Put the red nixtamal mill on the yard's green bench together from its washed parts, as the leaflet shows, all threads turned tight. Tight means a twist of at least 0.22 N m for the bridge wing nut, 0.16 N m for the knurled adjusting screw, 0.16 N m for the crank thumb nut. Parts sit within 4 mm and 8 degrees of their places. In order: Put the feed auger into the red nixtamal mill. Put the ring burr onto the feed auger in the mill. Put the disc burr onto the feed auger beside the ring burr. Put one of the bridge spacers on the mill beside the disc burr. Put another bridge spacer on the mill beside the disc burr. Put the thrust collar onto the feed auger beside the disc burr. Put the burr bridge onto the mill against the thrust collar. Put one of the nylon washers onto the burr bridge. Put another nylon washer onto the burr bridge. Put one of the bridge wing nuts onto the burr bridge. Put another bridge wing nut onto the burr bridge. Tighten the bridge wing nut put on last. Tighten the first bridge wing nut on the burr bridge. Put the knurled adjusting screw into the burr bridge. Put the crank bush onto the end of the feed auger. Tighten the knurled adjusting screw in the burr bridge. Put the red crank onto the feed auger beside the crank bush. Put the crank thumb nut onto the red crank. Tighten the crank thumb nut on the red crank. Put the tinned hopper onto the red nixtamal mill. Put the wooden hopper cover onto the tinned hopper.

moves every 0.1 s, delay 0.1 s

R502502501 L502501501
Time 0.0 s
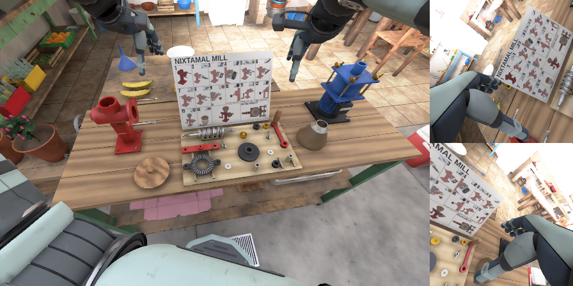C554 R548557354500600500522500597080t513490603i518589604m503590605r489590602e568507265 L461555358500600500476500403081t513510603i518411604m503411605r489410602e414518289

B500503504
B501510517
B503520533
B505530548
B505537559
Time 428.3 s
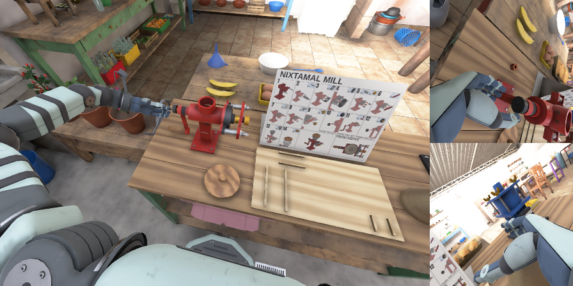C555 R672612278482505598598498518080t512490603i518589604m503590605r489590602e597611185 L455607369597500477488415448044t513489605i517432605m503432605r489432602e391562297

R508530491504518497500e486517503
R505517511503510498500e502509511
R503506514501504499500e505504510
R501501506e502501505
Re501500501
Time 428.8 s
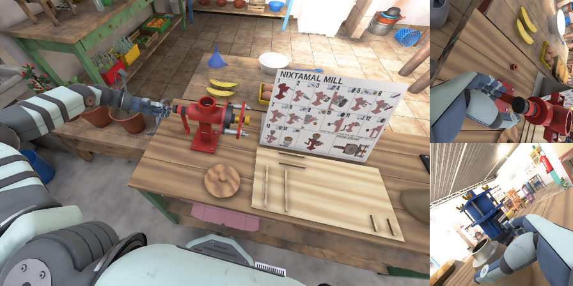C555 R676624278505500600600493495080t512490603i518589604m503590605r489590602e595616187 L454607369597500477488415448044t513489605i517432605m503432605r489432602e391562297

hold
hold
hold
hold
hold
hold
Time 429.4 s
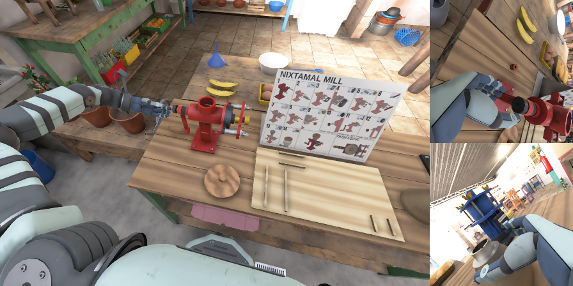C555 R676623278505500600600493495080t512490603i518589604m503590605r489590602e595616187 L455607369597500477488415448044t513489605i517432605m503432605r489432602e391562297

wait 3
R502499513e510496508
R504499526500501499500e519493515
R504501526e518493516
R503504519e512498514
R501507510e506501511
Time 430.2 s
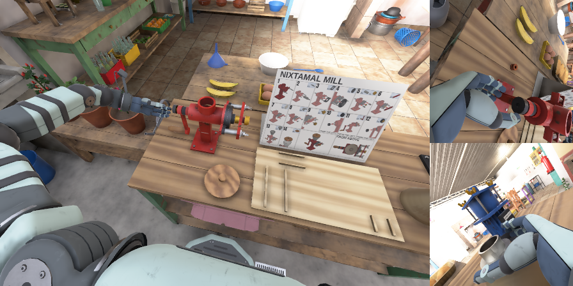C555 R678624287506500600600493494080t512490603i518589604m503590605r489590602e600614192 L454607369597500477488415448044t513489605i517432605m503432605r489432602e391562297

R500510503e503502507
R499506500e502501504
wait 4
R499499500
hold
hold
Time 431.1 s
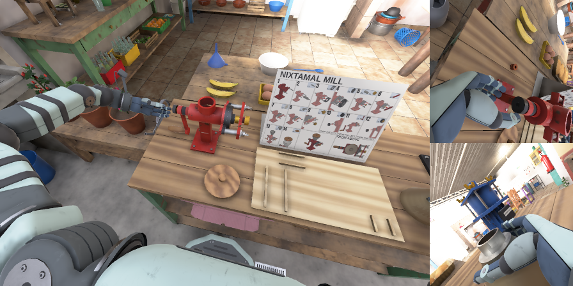C555 R678627289506500600600493494080t512490603i518589604m503590605r489590602e602615195 L454607369597500477488415448044t513489605i517432605m503432605r489432602e391562297

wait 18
Rt500509502i500497501m500497500r500496500
Rt500510501i500495501m500495500r500495500
Rt500509501m500495500r500495500
Rt500506500i500495500m500495500r500495500
Rt500506500i500495500m500495500r500495500
Rt500506500i500495500m500495500r500499500
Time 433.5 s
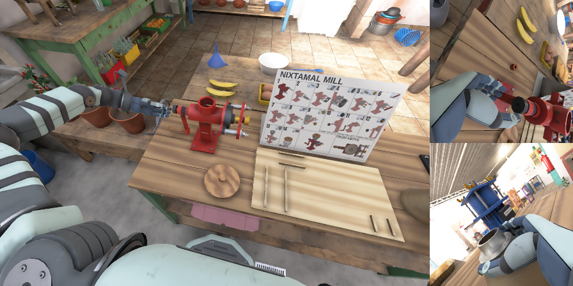C555 R678627289506500600600493494070t513500604i518583605m504584605r489584602e602615195 L454607369597500477488415448044t513489605i517432605m503432605r489432602e391562297

Rt500501500i500495500m500495500
Ri500495500m500495500
R500500499i500495500m500499500
Ri500495500
Rt500501500i500495500
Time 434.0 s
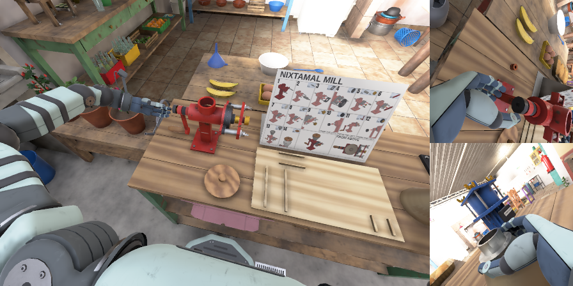C555 R678627289506500600600493494062t513501604i518573605m504579605r489584602e602615195 L454607369597500477488415448044t513489605i517432605m503432605r489432602e391562297

Ri500495500
Ri500495500
Ri500495500
Ri500495500
Rt500507501i500498500m500498500r500498500
Rt501521500i499491499m500494500r500496501
Rt501534496i499484497m500490500r500495501
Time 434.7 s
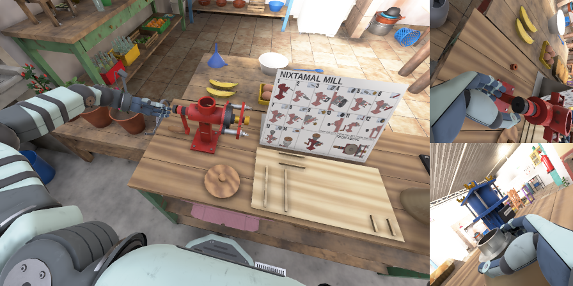C555 R678627289506500600600493494057t513502605i518567606m504578605r489583602e602615195 L455607369597500477488415448044t513489605i517432605m503432605r489432602e391562297

Rt502537493i499481495m500489499r500493501
Ri500480495m500489499r500494501
Rt502536493
Rm500489499
hold
R499492494
R496477484
R492461480502500501500
R485452485503499502500e494483474
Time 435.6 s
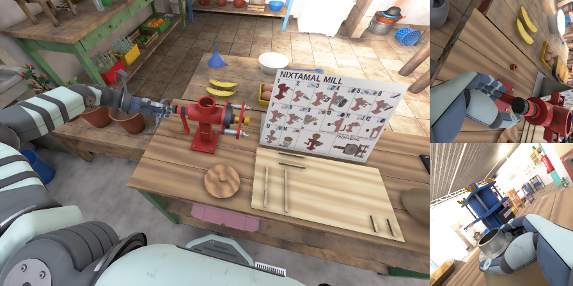C555 R677622285506500600600493494055t513504605i518566605m504577605r489583602e601610187 L454607369597500477488415448044t513489605i517432605m503432605r489432602e391562297

R479451497505498503500
R474455511506497504500
R472460521507496505500
R470463525507495506500
R467467526507494507500
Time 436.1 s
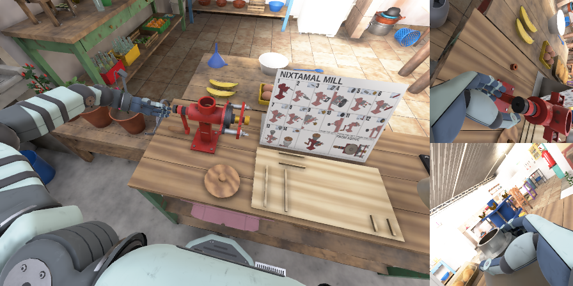C555 R666600288502492600600500498055t513504605i518566605m504577605r489583602e600605183 L455607369597500477488415448044t513489605i517432605m503432605r489432602e391562297

R464470528507492508500
R463474529507491508500e510501513
R462477530507491509500e511502516
R461480530506491510500
R460483529506490511500
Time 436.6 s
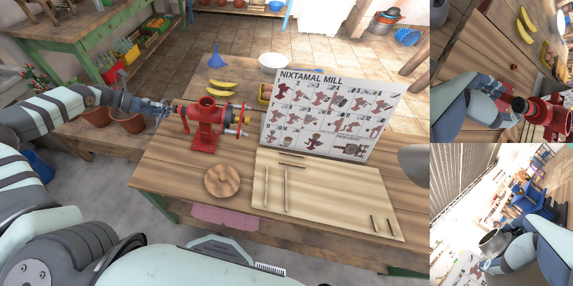C555 R646584304490479597598514513055t513504605i518566605m504577605r489583602e605605188 L454607369597500477488415448044t513489605i517432605m503432605r489432602e391562297

R458485529505490512500
R457487529504490513500
R456489528504489514500
R456492527504489515500e522475528
R461494523503491513500e524461529
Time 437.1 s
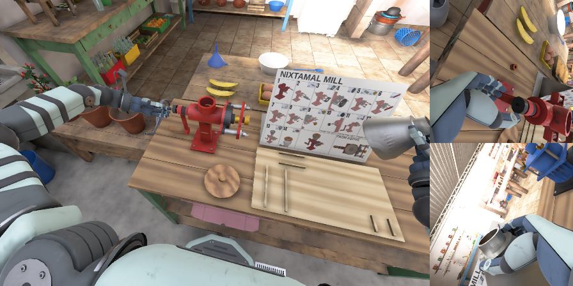C555 R623577320478466592588534533055t513504605i518566605m504577605r489583602e615599200 L454607369597500477488415448044t513489605i517432605m503432605r489432602e391562297

R470496516502493510500e520458525
R477497511501495508500e515460524
R482497508501496508500e514447526
R481496509501496508500e510427538
R471498514501493511500e501428553
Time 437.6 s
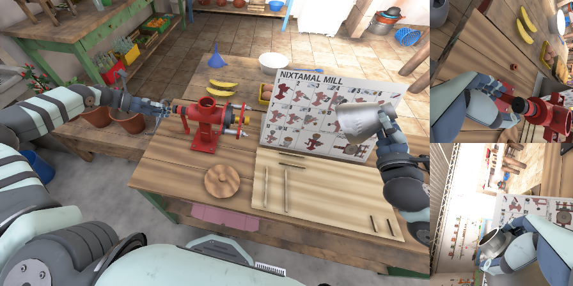C555 R607575330474458587575549545055t513504605i518566605m504577605r489583602e624577213 L454607369597500477488415448044t513489605i517432605m503432605r489432602e391562297

R460498519501491515500e495448556
R457499520501491517500
R458499517501492517500
R461500515500492517500
R462500513499492517500
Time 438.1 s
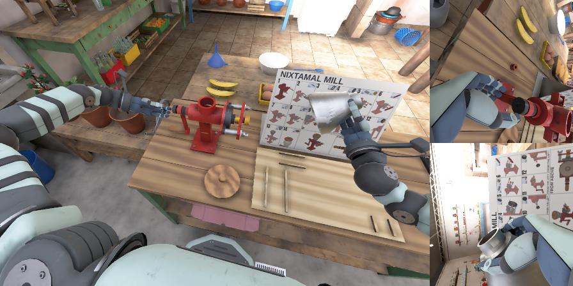C555 R585575340475449582549567556055t513504605i518566605m504577605r490583602e621551243 L454607369597500477488415448044t513489605i517432605m503432605r489432602e391562296

R463500512499493518500
R463501511498493518500
R464502511498493517500
R465502509498493517500
R466502508497494518500
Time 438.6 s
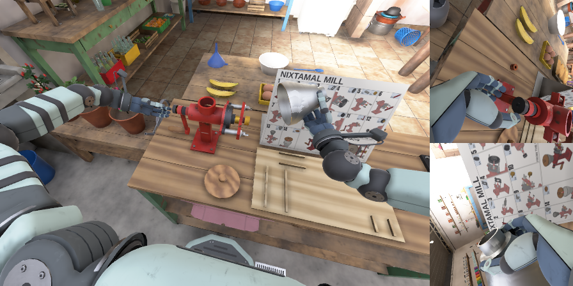C555 R565576347481445581517580558055t513504605i518566605m504577605r490583602e614547259 L454607369597500478488415448044t513489605i517432605m503432605r489432602e391562296

R466501507497494518500
R466501507497494518500
R467502506496494518500
R468501506496495517500
R470501505496495517500
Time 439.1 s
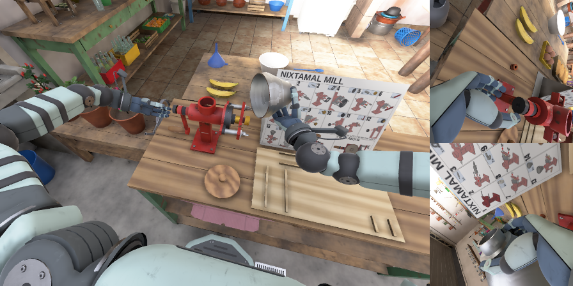C555 R547578352491445583483583553055t513504605i518566605m504578605r490583602e605545271 L455607369597500477488415448044t513489605i517432605m503432605r489432602e391562296

R470501504495495518500
R471500503495496518500
R471500502495496518500
R472500502495496518500
R473500502494496518500
